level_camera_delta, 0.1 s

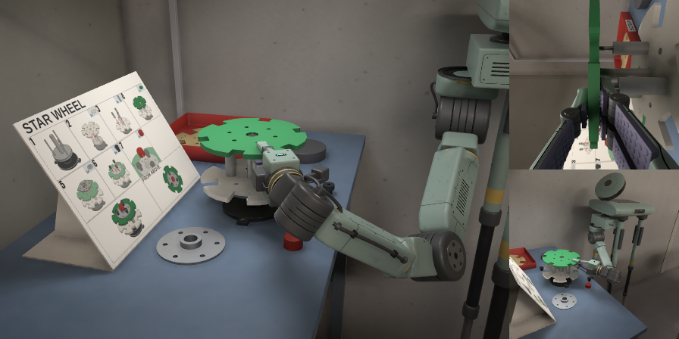R 12 356 920, -24 -2 97, -1 100 1, 10. Base. Camera 1380, -1 39 92, 100 1 0

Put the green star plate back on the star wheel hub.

R501502500501500500490 B500500500
